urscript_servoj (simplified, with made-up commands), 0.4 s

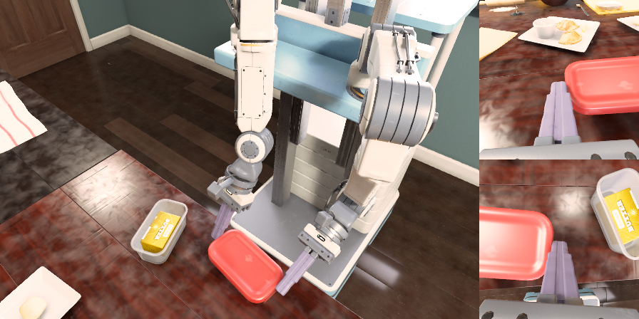R joints -39 56 102 106 -21 114, 721 62 85, 42 -10 -90, -12 -99 6, 0. L joints 23 73 129 153 84 -8, 729 253 79, 90 -12 -42, -11 -99 5, 0. Torso joints 764. Camera 1041 406 766, -55 -47 -69, -64 77 -1
right: servoj([-0.6741, 0.9708, 1.7821, 1.8585, -0.3602, 1.9972])
right: rq_move(255)
left: servoj([0.3947, 1.2781, 2.2433, 2.6674, 1.4709, -0.1313])
left: rq_move(255)
set_torso([0.764])

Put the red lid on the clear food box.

right: servoj([-0.6309, 0.8847, 1.8957, 1.9326, -0.4172, 2.1610])
left: servoj([0.3192, 1.1819, 2.1453, 2.4513, 1.2797, -0.0859])
